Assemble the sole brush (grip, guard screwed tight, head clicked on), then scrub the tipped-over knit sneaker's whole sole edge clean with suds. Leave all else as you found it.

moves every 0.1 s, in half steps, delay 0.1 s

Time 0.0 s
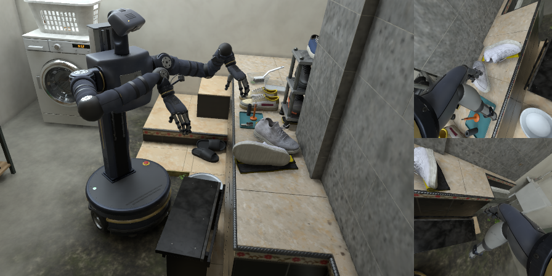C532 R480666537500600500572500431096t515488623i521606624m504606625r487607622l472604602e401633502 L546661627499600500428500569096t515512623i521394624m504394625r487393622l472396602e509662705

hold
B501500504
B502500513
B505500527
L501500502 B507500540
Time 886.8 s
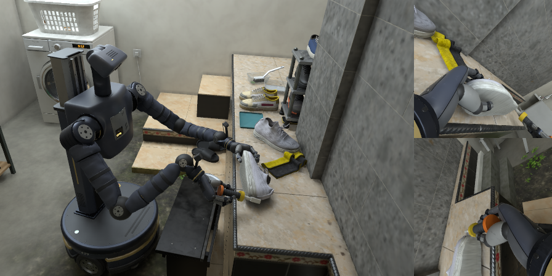C532 R536704476596525514501545411017t515531624i524564626m506563625r490543556l478542551e428726472 L560706536511508401401503489053t515488624i521422625m504418625r488421622l473423609e472722634

R478494503490500499500
R480492505490500499500m500493497
R497494504488498500500
R513494506488498500500t501512497
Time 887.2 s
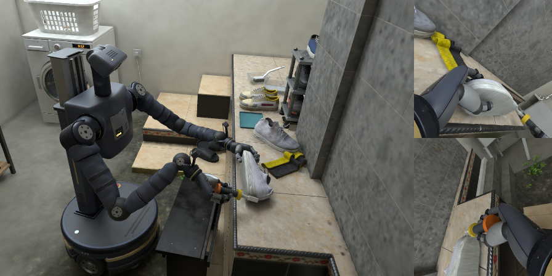C532 R533703476596526511501538407017t515531624i524563626m506563625r490543556l478542551e426727470 L560706536511508401401503489053t515488624i521422625m504418625r488421622l473423609e472722634

R521494507488498500500
R519494508488498500500
R505494507488498500500
R487494508490498499500
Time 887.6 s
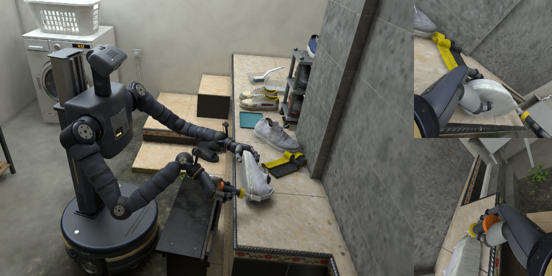C532 R536702478596527509502528404017t515531624i524563626m506563625r490543556l478542551e428726471 L560706536511508401401503489053t515488624i521422625m504418625r488421622l473423609e472722634

R479494507490498499500e488500487
R481494507488498500500e490498485
R497494506488498500500
R513496508490498501500
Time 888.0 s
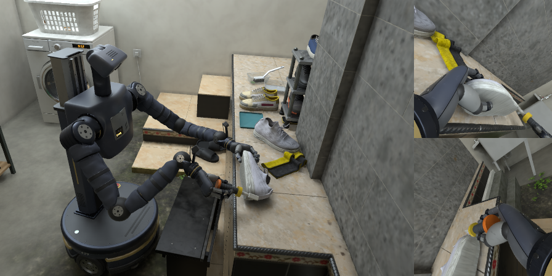C532 R533700479596527507502520402017t515531624i524564626m506563625r490543556l478542551e427726469 L560706536511508401401503490053t514488624i521422625m505418625r488421622l473423609e472722634

R521494509490498501500
R519496510490498499500
R503496508492498499500
R487494506492498499500
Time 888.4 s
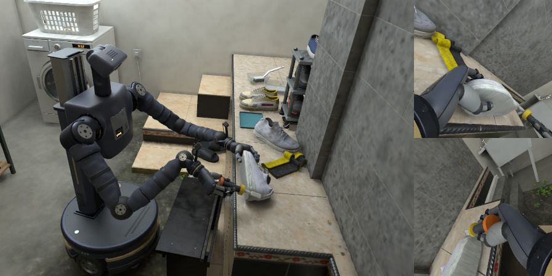C532 R536699480596527505502511401017t515531624i524564626m506563625r490543556l478542551e429724470 L560706536511508401401503489053t515489624i521422625m504418625r488421622l473423609e472722634

R478494505492498501500
R480496505490500501500
R497496506490500499500t501511497m500494498
R511496507490498499500
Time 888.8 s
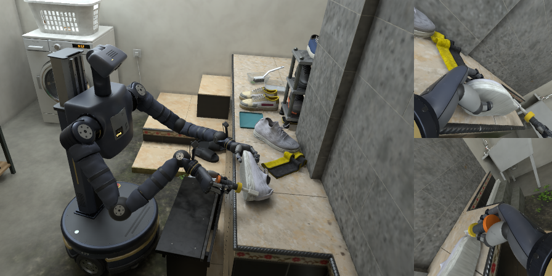C532 R533698482596527504503505400017t515531624i524564626m506562625r490543556l478542551e428725469 L560706536511508401401503489053t515488624i521422625m505418625r488421622l473423609e472722634

R512492500494498501500
R507488489t501510497e507488489
R503482473504500501500m500495498e502486482
R501482462506500499500i498490497e497488478
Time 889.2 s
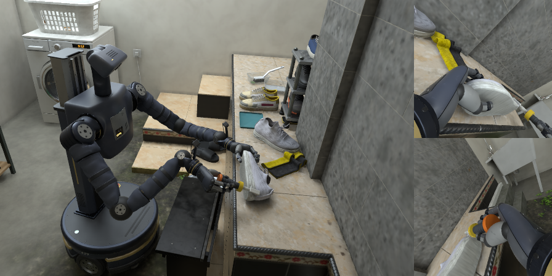C532 R535696481596527503503500400017t515530624i524563625m506562625r490543556l478542551e429723468 L560706536511508401401503489053t515488624i521422625m505418625r488421622l473423609e472722634

R503500459500498498500
R505520463492496497500
R505524473492496497500t502512497
R502518484496496499500
